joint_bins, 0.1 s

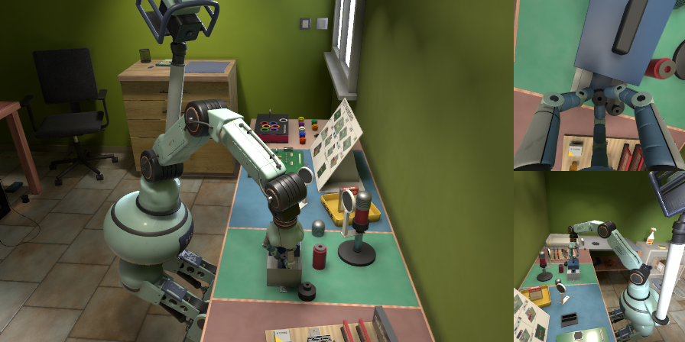R joints 40 33 67 17 81 -41, 450 -320 98, -2 23 -97, 100 -6 -4, 18, tips 0 -18 145, 16 7 146, -13 8 144. Torso joints 127. Base. Camera 557 -1151 820, -19 86 -48, 98 20 -2

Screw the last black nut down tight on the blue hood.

128 128 128 129 128 171 6 128 128 128 128 128 128 128 128 128 128 128 128 128
